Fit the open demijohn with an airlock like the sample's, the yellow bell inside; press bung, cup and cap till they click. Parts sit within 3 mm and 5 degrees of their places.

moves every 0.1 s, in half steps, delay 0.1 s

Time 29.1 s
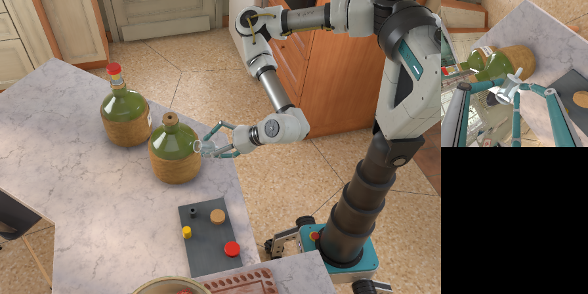C549 R488729447429564530507549413031t500466700i510512703m489512703e526664511

R480384516470506564500t500509498e486428516
R468388522468502564500t500516497e486412522
R452394530468498562500t500521495e504440546
R430416546466496560500t500525494e534492586
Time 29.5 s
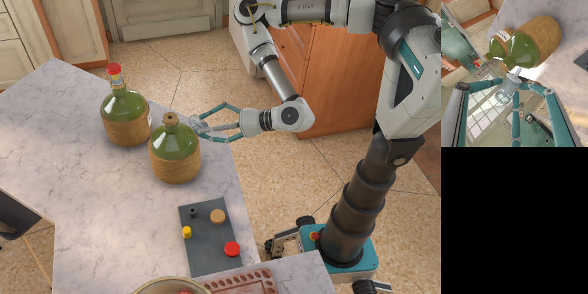C549 R483708449411538523489532406031t500464700i510511703m490511703e524655515

R412442560466494556500e560536610
R406484566470492550500e574562612
R412518562476490544500e576576590
R434538546482490534500e564572562
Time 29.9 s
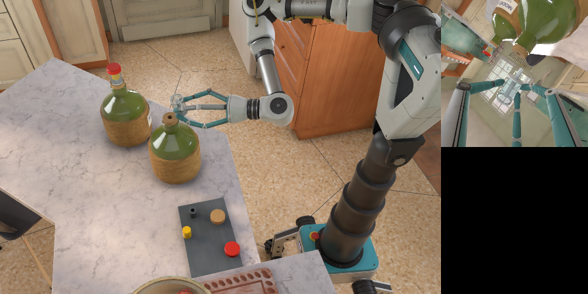C549 R467699459402513516486509401032t500468699i510514703m489514703e532657530

R456540530488492522500e544552536
R478528514
R492512504498498506500
hold
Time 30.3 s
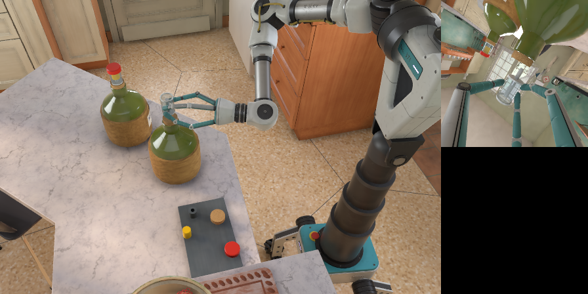C549 R459704464401501511489500401032t500468699i510514703m489514703e540667537

hold
R502498498
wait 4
R502496508502500500500
R504494516
